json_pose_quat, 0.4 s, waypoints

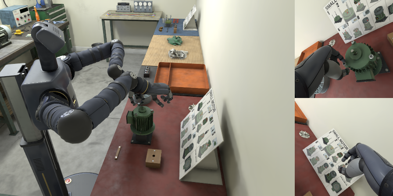R 543 -218 314, 35 0 -94, 92 18 34, 7, tips 15 31 124, 15 63 125, 6 43 74, -10 40 66, -22 39 60. L 448 -3 186, 0 0 -100, -100 7 0, 9, tips 16 -31 124, 14 -68 126, 7 -43 72, -10 -41 63, -22 -40 57. Base. Camera 298 -1021 873, 17 83 -54, 98 -21 -1
{"right": {"position": [0.543, -0.218, 0.314], "rotation": [0.135, 0.631, 0.756, 0.112], "gripper": 0.007, "thumb": [0.015, 0.031, 0.124], "index": [0.015, 0.063, 0.125], "middle": [0.006, 0.043, 0.074], "ring": [-0.010, 0.040, 0.066], "little": [-0.022, 0.039, 0.060]}, "left": {"position": [0.448, -0.003, 0.186], "rotation": [0.001, -0.682, 0.732, -0.003], "gripper": 0.009, "thumb": [0.016, -0.031, 0.124], "index": [0.014, -0.068, 0.126], "middle": [0.007, -0.043, 0.072], "ring": [-0.010, -0.041, 0.063], "little": [-0.022, -0.040, 0.057]}, "base": [0.000, 0.000, 0.000]}

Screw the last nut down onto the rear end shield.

{"right": {"position": [0.543, -0.220, 0.314], "rotation": [0.135, 0.631, 0.756, 0.113], "thumb": [0.016, 0.031, 0.125], "little": [-0.021, 0.039, 0.060]}, "left": {"position": [0.468, -0.011, 0.185], "rotation": [0.000, -0.679, 0.734, 0.000], "gripper": 0.005, "index": [0.015, -0.062, 0.125], "middle": [0.006, -0.043, 0.072], "ring": [-0.010, -0.040, 0.065], "little": [-0.021, -0.040, 0.058]}}
